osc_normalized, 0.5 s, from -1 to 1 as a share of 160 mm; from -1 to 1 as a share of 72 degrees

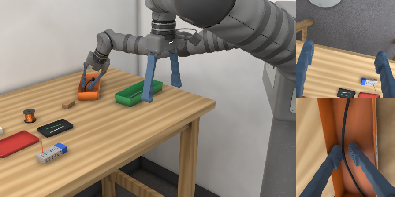R 832 -366 25, 46 -7 -89, -86 -29 -42, 14. L 405 135 239, 0 0 -100, 46 89 0, 124. Camera 270 1010 601, 18 -90 -40, -98 -20 0

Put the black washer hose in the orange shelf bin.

[-0.103, 0.014, 0.209, 0.000, 0.000, 0.000, 0.69, 0.000, 0.000, 0.000, 0.000, 0.000, 0.000, -1.00]
